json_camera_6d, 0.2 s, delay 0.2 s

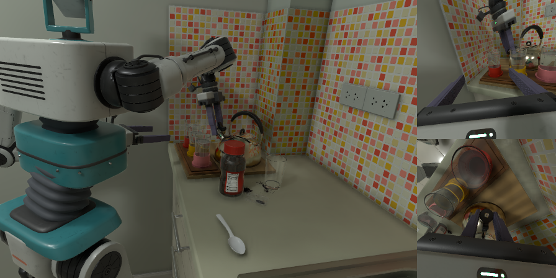R 39 -32 1142, 18 97 15, 58 -23 78, 37. L -205 -24 1113, 76 -5 65, 64 28 -72, 128. Base. Camera 437, 5 -95 -32
{"right": {"position": [0.039, -0.032, 1.142], "rotation": [-0.794, 0.057, 0.606, 0.580, -0.230, 0.781], "gripper": 0.037}, "left": {"position": [-0.205, -0.024, 1.113], "rotation": [0.149, -0.960, -0.239, 0.637, 0.278, -0.719], "gripper": 0.128}, "base": [0.000, 0.000, 0.000]}

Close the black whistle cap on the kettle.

{"right": {"position": [0.039, -0.030, 1.142], "rotation": [-0.784, 0.123, 0.609, 0.574, -0.230, 0.786], "gripper": 0.052}, "left": {"position": [-0.205, -0.024, 1.113], "rotation": [0.148, -0.960, -0.239, 0.636, 0.278, -0.720], "gripper": 0.128}, "base": [0.000, 0.000, 0.000]}
